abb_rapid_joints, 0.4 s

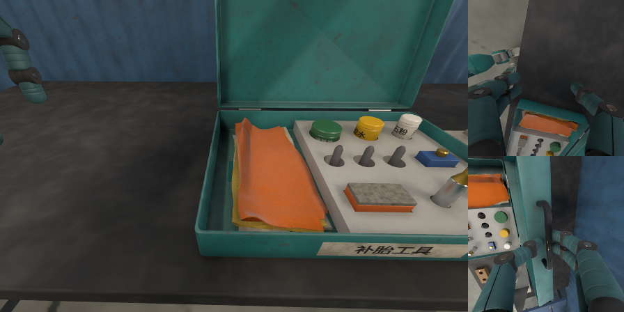R joints 101 73 -65 68 89 -103 44, 553 -417 371, 21 -10 -97, 87 -44 23, 6, tips 0 -11 145, 12 12 147, -12 12 147. L joints 113 48 -100 101 -71 69 58, 434 79 162, -1 0 -100, 98 -20 -1, 79, tips 0 49 145, 12 -48 147, -12 -47 147. Torso joints 486. Base. Head -26 37. Camera 187 -38 236, 72 -35 -61, -43 -90 0
T_ROB_R: MoveAbsJ [101.1,72.8,-64.6,67.6,89.0,-102.9,43.8], vmax, fine, tool0;
T_ROB_R: g_MoveTo 5.7;
T_ROB_R: Set_thumb [0.0,-11.1,145.4];
T_ROB_R: Set_index [11.5,11.6,147.2];
T_ROB_R: Set_middle [-11.5,11.8,147.0];
T_ROB_L: MoveAbsJ [112.6,47.7,-100.3,101.4,-70.9,69.0,58.2], vmax, fine, tool0;
T_ROB_L: g_MoveTo 79.2;
T_ROB_L: Set_thumb [0.0,48.6,145.2];
T_ROB_L: Set_index [11.5,-47.8,146.8];
T_ROB_L: Set_middle [-11.5,-47.5,146.6];
Set_torso [485.9];
Set_base [0.0,0.0,0.0];
Set_head [-25.8,37.2];

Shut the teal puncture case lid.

T_ROB_R: MoveAbsJ [100.4,76.1,-63.1,75.4,90.5,-103.8,48.4], vmax, fine, tool0;
T_ROB_R: g_MoveTo 2.8;
T_ROB_R: Set_thumb [0.0,-11.6,145.9];
T_ROB_R: Set_index [11.5,9.3,146.3];
T_ROB_R: Set_middle [-11.5,7.5,146.0];
T_ROB_L: MoveAbsJ [112.6,47.7,-100.3,101.5,-71.0,69.0,58.2], vmax, fine, tool0;
T_ROB_L: g_MoveTo 79.4;
T_ROB_L: Set_thumb [0.0,48.9,145.2];
T_ROB_L: Set_index [11.5,-48.1,146.8];
T_ROB_L: Set_middle [-11.5,-47.6,146.5];
